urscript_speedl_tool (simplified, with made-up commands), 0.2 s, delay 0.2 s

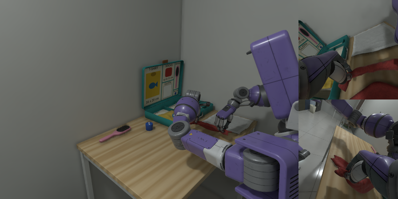R 399 512 936, -3 100 -2, -92 -3 -38, 0, tips 15 44 122, 21 57 125, 4 55 124, -13 52 122. L 275 511 1056, 2 100 3, -33 4 -94, 0, tips 16 -43 122, 22 -57 125, 4 -56 124, -12 -53 122. Base. Camera 581, -1 33 94, 100 2 0

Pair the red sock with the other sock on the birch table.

right: speedl(in_tool([0.025, 0.048, -0.008, 0.00, 0.00, 0.00]), a=5)
right: rq_move(254)
right: set_thumb([0.000, 0.000, 0.000])
right: set_index([0.000, 0.000, 0.000])
right: set_middle([0.000, 0.000, 0.000])
right: set_ring([0.000, 0.000, 0.000])
left: speedl(in_tool([-0.022, 0.047, -0.008, 0.00, 0.00, 0.00]), a=5)
left: rq_move(253)
left: set_thumb([0.000, 0.000, 0.000])
left: set_index([0.000, 0.000, 0.000])
left: set_middle([0.000, 0.000, 0.000])
left: set_ring([0.000, 0.000, 0.000])
set_base([0.000, 0.000, 0.00])
